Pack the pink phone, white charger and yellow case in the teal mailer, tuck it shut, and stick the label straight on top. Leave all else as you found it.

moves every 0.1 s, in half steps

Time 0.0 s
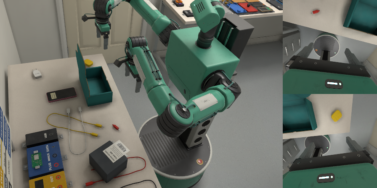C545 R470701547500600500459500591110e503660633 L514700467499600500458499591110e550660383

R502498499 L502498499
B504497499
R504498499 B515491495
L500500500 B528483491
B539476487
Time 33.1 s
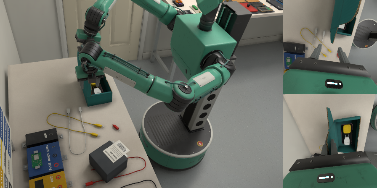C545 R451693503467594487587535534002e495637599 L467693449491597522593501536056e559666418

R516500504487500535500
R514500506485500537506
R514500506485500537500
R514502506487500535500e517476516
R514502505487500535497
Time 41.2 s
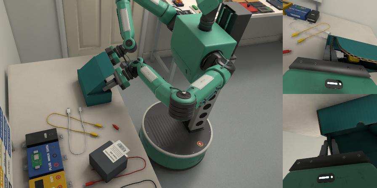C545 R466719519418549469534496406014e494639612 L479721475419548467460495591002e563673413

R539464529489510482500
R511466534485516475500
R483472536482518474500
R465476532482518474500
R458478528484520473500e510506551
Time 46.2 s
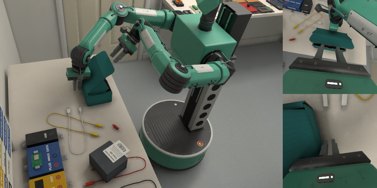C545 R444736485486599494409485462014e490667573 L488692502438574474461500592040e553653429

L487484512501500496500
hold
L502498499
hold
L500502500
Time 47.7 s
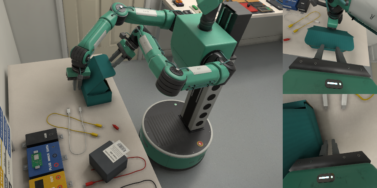C545 R444736485487599494409485462014e490667573 L487702503433570474463500593040e550658430

L495538497496500509500e494516502
L491536496496500509500
R502500499501500502500 L488534493496500509500
L485532492496500509500
L481530493496500509500
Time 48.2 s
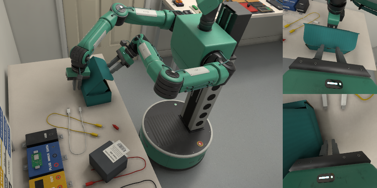C545 R444735484487599494409486462014e490668572 L484712502428563472463500593040e549663431

L479528491496498509500
L479524491496500507500
L477520492498500507500
L476516490e498512499
L479514491e498506501
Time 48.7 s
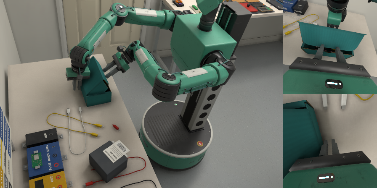C545 R444735484487599494409486462014e490668572 L479717500425559470463500593040e547667431

L479510491
R502502501499500504500 L483510492
R498502501497502511500 L493512498
R496502499494504516500 L501512502
R496502499493502519500 L502510501
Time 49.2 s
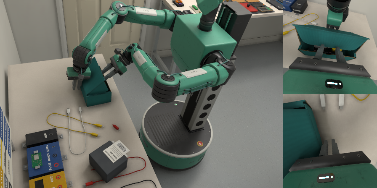C545 R443735484480598492409478464014e490666574 L476721499425559470463500593040e547669431

R495502497493500519500 L502506499
R495502497493500519500 L502502499
R493504498493500519500 L502500501
R493504498495500518500e503486503 L504500501
R493504498495500518500 L505498503
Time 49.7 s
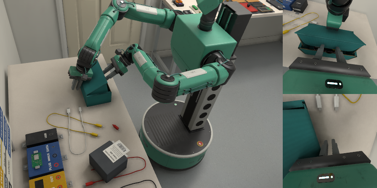C545 R441735484468594487413465465014e490662577 L477722499425559470463500593040e547670431

R493504498493500521500 L507498504
R494504500495500518500 L507498504
L504500501
R498506501497500505500
hold
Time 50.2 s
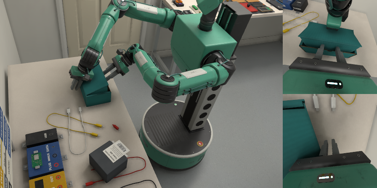C545 R440735483460590483417456466014e490659579 L478722500425559470463500593040e547670431

hold
L511482493
L523466485
L523456477e525472479
L514452475
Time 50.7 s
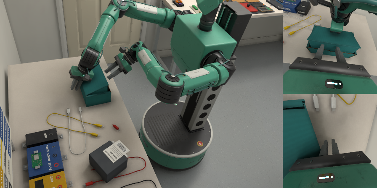C545 R440735483460590483417456466014e490659579 L482715496425559470463500593040e550666427

L501452473
L488458472
L474478474
L466500480
L469522486e496516499
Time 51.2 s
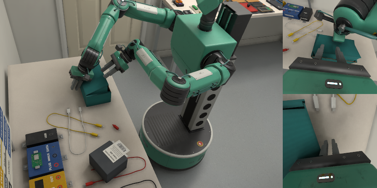C545 R440735483460590483417456466014e490659579 L476709489425559470463500593040e555664423

L481538493e492518502
L498542501
R501500502 L509540504
R507478504 L510540506
R512452507501500502500 L509538504
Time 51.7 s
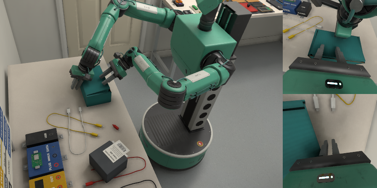C545 R441732484459590483417456466014e490658579 L476720489425559470463500593040e553669423

R515444508504500491500 L507530504
R515452508509500479500 L505524503
R514458506513500472500 L501514502
R516458506514500467500 L502500499e499494504
R519458509511500466500 L511478501496502499500
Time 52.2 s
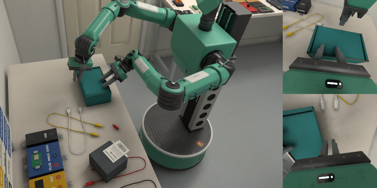C545 R445720485480598492409479463014e491656577 L477724489425559470463500593040e552672423

R522462511512500468500 L521452502491504498500
R529464515511498472500 L529446484483506498500
R540470518508498477500 L534460457474508497500
R551482521505500488500 L534480437468510496500e543468467
R554492523 L532494429465510495500e546472464
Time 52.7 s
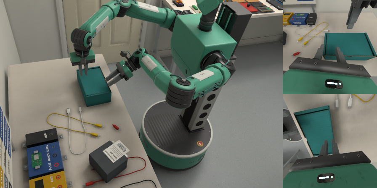C545 R455713490500600500408500462014e492656575 L485715479424553463470521593040e560662419

R536496517 L531502425465510495500e548482464
R515500508 L528504422465508493500e548490464
L528508420465508493500e549492466
L528508422465508493500e549492468
R501498502 L529508424464508491500e550494470
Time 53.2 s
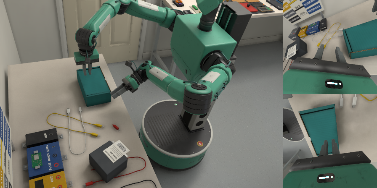C545 R458713491500600500408500462014e492653579 L492717458423544454480552583040e574659409

L529506424466506491500e550494472
L529506424466506491500e554504469
L529506424464506491500e558530461
L529508424466504489500e563550456
L531508423466504489500e567556459
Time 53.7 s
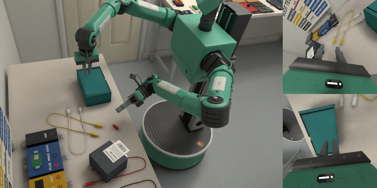C545 R458713491500600500408500462014e492654579 L500719436425536445491577563040e590663399

L531506423466504489500e568546467
L529508424465504487500e567542473
L529508426465502487500e568546475
L529508426465502487500e569548479
L531506423465502487500e569538485
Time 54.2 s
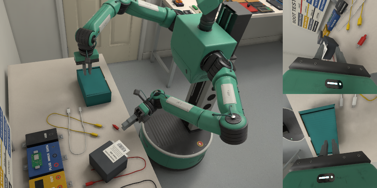C545 R458713491500600500408500462014e492654579 L508722415427526437503594534040e610676391

L529506426465500487500e563534489
L528506428468500488500e560526492
L524504437472500489500e549524497
L517502464483498492500
hold
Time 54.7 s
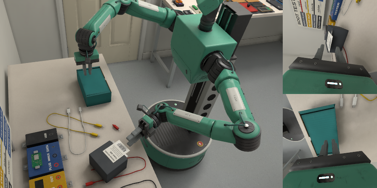C545 R458713491500600500408500462014e492654579 L514724400429518432513598512040e625683389

L501494502
hold
L500498500
L489500489
L477502477500502500500
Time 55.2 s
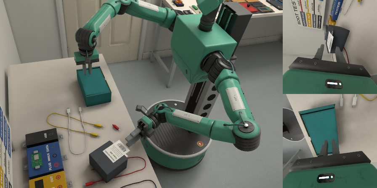C545 R458713491500600500408500462014e492654579 L512724398429517432513598512040e625682389

L475504476
L479504483
L490500492
L498498499
hold
hold
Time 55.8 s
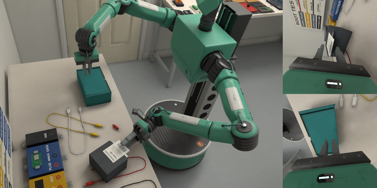C545 R458713491500600500408500462014e492654579 L508725394429518432513598512040e623682389

hold
hold
L501496504
L502496506
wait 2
L501498502
hold
L501498502500500500460
